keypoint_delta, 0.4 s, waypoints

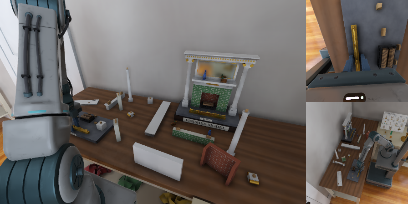R -410 494 573, 0 100 0, 40 0 92, 23. Base. Camera 525, -1 52 85, 100 2 0

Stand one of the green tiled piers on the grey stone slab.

R501491500501501504498501495 B500500500
